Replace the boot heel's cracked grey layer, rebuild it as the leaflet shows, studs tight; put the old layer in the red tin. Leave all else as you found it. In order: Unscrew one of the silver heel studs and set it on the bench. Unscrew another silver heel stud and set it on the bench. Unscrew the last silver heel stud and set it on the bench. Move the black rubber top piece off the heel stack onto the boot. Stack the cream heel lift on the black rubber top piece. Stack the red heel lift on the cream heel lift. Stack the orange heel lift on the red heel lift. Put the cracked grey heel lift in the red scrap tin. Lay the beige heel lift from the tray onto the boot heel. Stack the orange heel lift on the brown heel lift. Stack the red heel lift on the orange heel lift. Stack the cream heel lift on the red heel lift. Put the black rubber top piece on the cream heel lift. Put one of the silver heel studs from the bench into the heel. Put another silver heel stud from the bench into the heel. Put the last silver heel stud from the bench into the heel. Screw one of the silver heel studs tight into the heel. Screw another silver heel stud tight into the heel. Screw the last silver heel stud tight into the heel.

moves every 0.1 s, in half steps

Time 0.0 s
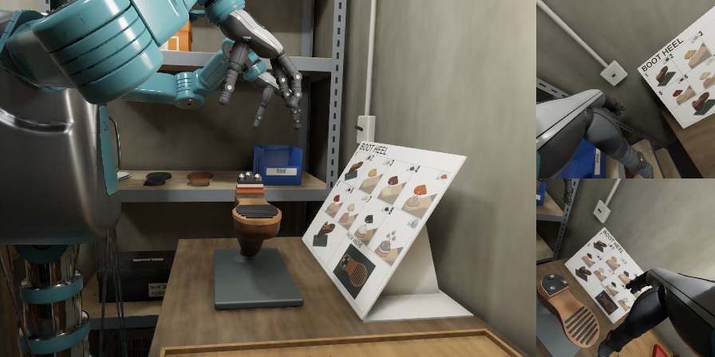C509 R496492418500600500595500531096t515488623i521606624m504606625e458483350 L507504513500600500405500469096t515512623i521394624m504394625e439480558

hold
R500506500 L500506500e499486508
R502520500e502516498 L502522500e497474516
R502534500e502528498 L502534502e497478518
R500536500e502534498 L500536500e497488516
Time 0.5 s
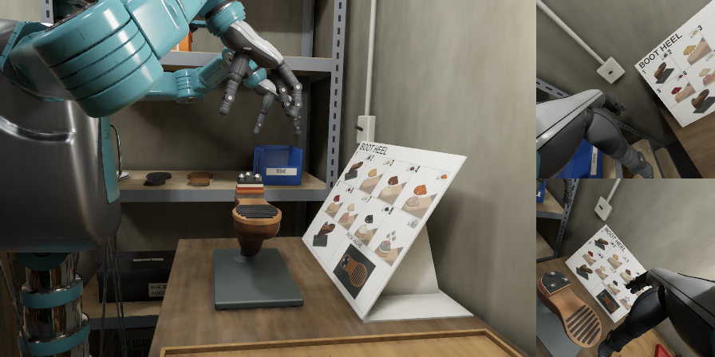C509 R496496418500600500595500531096t515488623i521606624m504606625e458486350 L507508513500600500405500469096t515512623i521394624m504394625e438477561

R500526500e502526500 L498524500e497486510
R498510500e502512500 Le496482506
hold
hold
hold
B500499500
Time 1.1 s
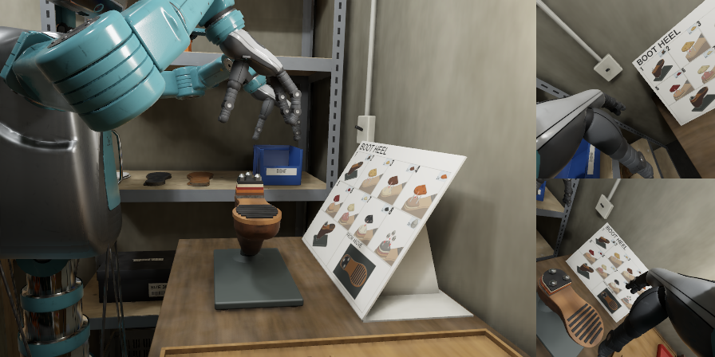C509 R496499418500600500595500531096t515488623i521606624m504606625e459490349 L507512513500600500405500469096t515512623i521394624m504394625e438474562

B498492498
B496481496
B493468494
B491456491
B489447489
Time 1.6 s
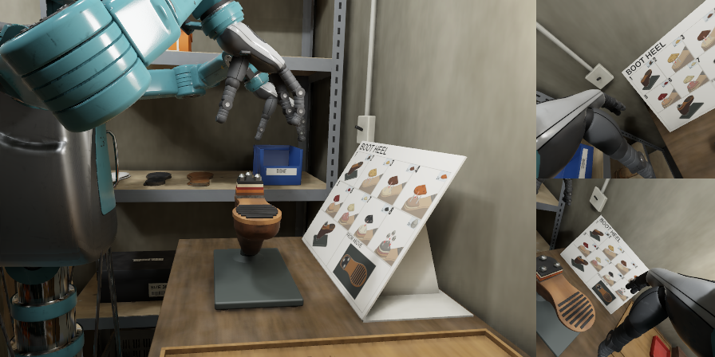C509 R496500403500600500596500529096t515488623i521606624m504606625e458490335 L509511498500600500404500470096t515512623i521394624m504394625e441474548

B487442489
B486440489
B487441488
B488445488
B489451490
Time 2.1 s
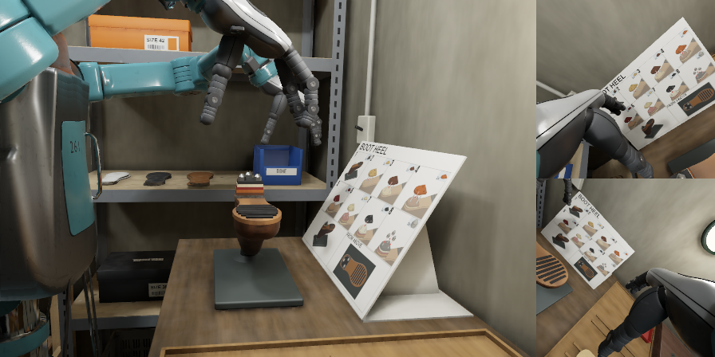C509 R497500368500600500597500525096t515488623i521606624m504606625e455490299 L513511462500600500403500474096t515512623i521394624m504394625e448474512

B491460492
B494471494
B496483497
hold
hold
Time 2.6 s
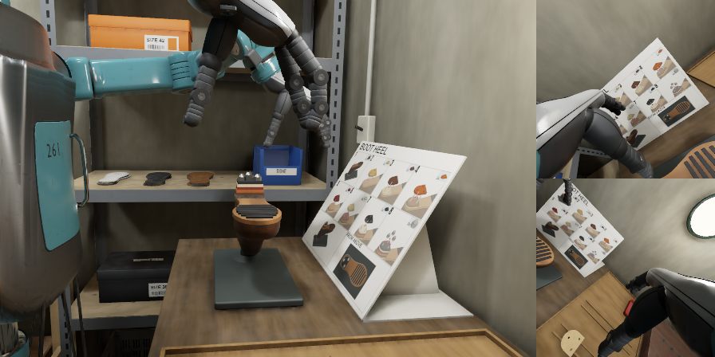C509 R496500348500600500597500523096t515488623i521606624m504606625e453490283 L515511442500600500403500476096t515512623i521394624m504394625e450474497

hold
hold
hold
hold
hold
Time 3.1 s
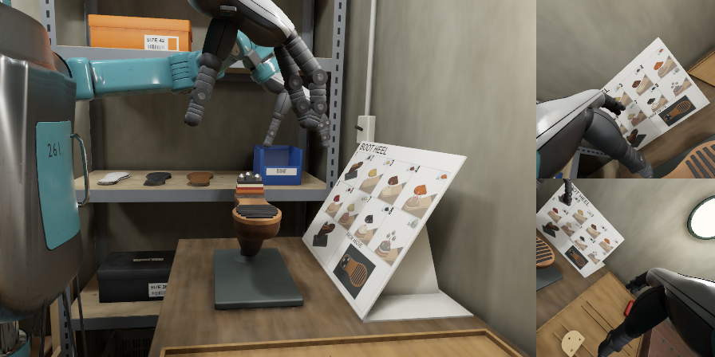C509 R496500349500600500597500523096t515488623i521606624m504606625e453490284 L515511442500600500403500476096t515512623i521394624m504394625e450474497

hold
L500502498498500500500
L497504490494500502500
L495508482486498505500e500500500
L490514471476496508500e500498500
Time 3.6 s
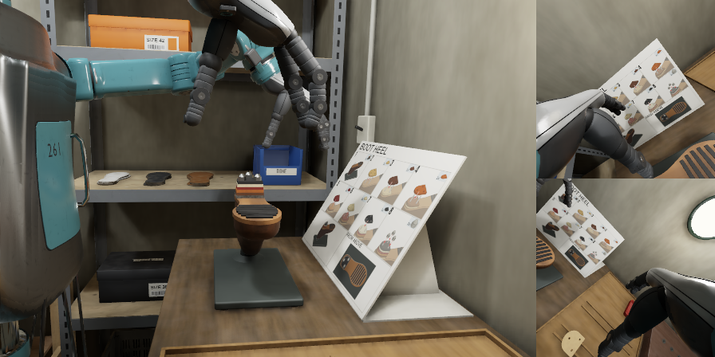C509 R496500349500600500597500523096t515488623i521606624m504606625e453490284 L514512440498600495403497476096t515512623i521394624m504394625e450475497

L487518459468494508500e498500504
L481520447459492513500e497504508
L476516437451488519500e497508508
L471512430443484524500e498506504
L469506422436478530500e496502506
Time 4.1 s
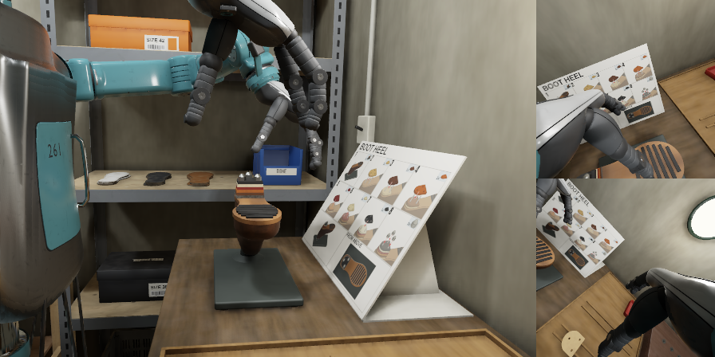C509 R496500349500600500597500523096t515488623i521606624m504606625e453490284 L508516424487589456408473473096t515512623i521394624m504394625e449476498

L467496418428472539500e495506510
L469484420423464547500e495512512
L473470426417456555500e495510512
L484456433414450564500e493510514
L499446446412444572500e495508510
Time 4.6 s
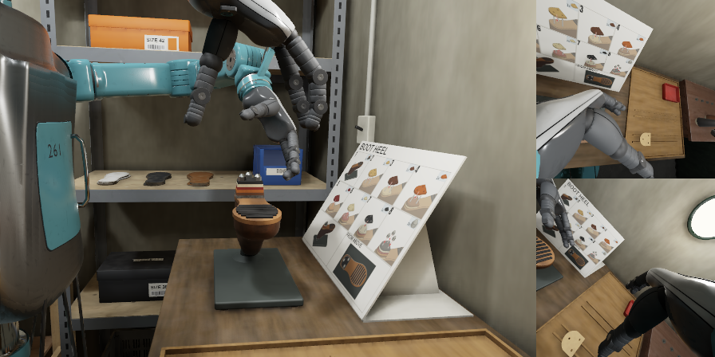C509 R496500349500600500597500523096t515488623i521606624m504606625e453490284 L501508401486530405441421484096t515512623i521394624m504394625e448477501

L518444463413438582500e495510510
L535440484410434590500e495510510
L550432505404434596500e489512519
L560414528400436597500e489510519
L561406550396438595500
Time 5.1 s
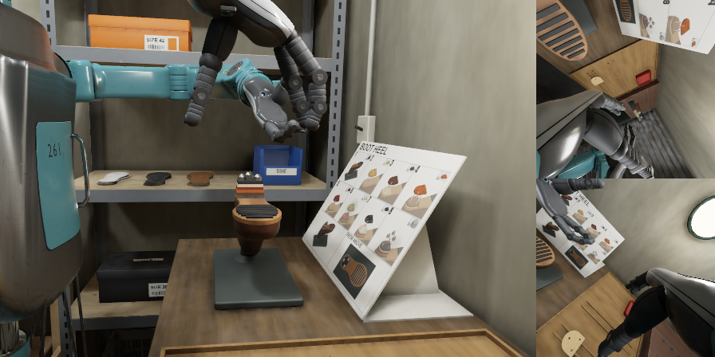C509 R496500349500600500597500523096t515488623i521606624m504606625e453490284 L513487399551462423511414550096t515512623i521394624m504394625e446479504

L559412568394440595500
L556434585394442595500
L548460595396444593500
L536490598400446593500
L522518595404448590500e481498523
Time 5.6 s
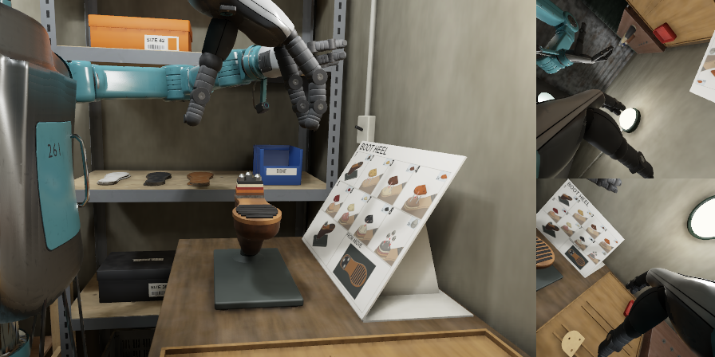C509 R496500349500600500597500523096t515488623i521606624m504606625e453490284 L529474425600494496504507600096t515512623i521394624m504394625e442479510

L506540590409448586500e483496519
L487554583415446582500e481496521
L471564572423446577500e483498519
L456566563433446573500e487496513
L445566554442446568500e485492515
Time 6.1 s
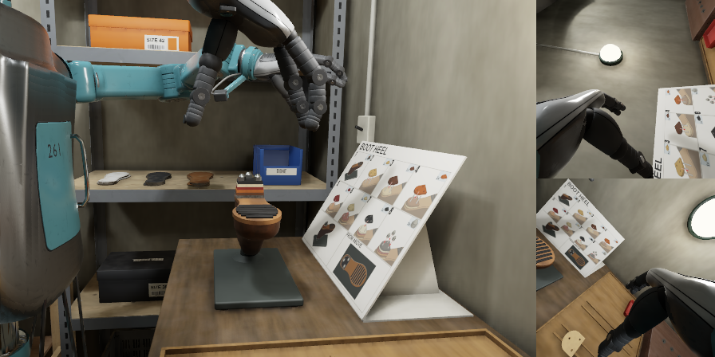C509 R496500349500600500597500523096t515488623i521606624m504606625e453490284 L523491446570569516436551558096t515512623i521394624m504394625e437479516

L437562546452448561500
L430554541462452557500
L430548535469456550500
L434540528475460544500e489496511
L437532524482466539500e489490511
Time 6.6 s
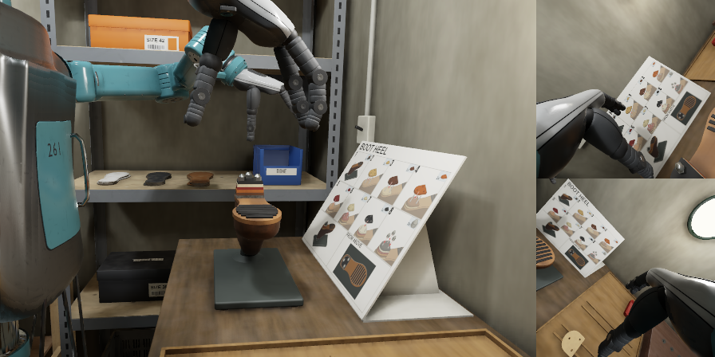C509 R496500349500600500597500523096t515488623i521606624m504606625e453490284 L503507456523597506403522507096t515512623i521394624m504394625e434478519

L445522520488472533500
L455516515492476527500
L467512512495482518500
L476508508497488512500
L488504503
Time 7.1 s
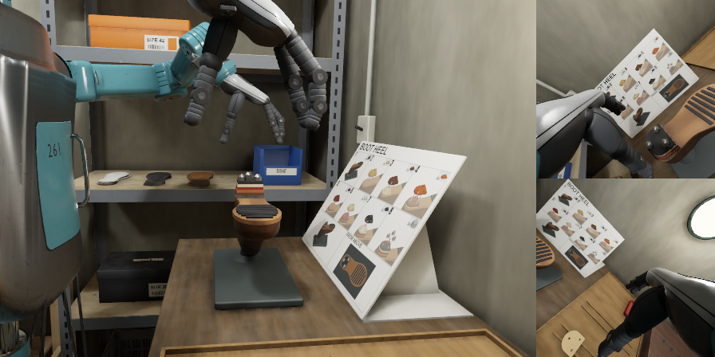C509 R496500349500600500597500523096t515488623i521606624m504606625e453490284 L491511460501600500401501487096t515512623i521394624m504394625e432477520

hold
L500500500500500502500
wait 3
Li501500500
Lm501500500
Li502500500m502500500
hold
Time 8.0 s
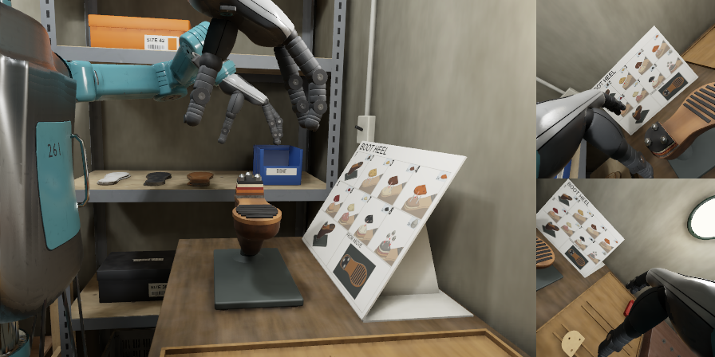C509 R496500349500600500597500523096t515488623i521606624m504606625e453490284 L491511460500600500401500486096t515512623i523395624m505394625e432477520

hold
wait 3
L500500498500518500500t500496501i501507501m500504500
L498502496500538498500t500491501i501513501m500510500
L498504496500554498500t500488501i500514501m500512500
L498504494500566500500t500487500i500512500m500512500
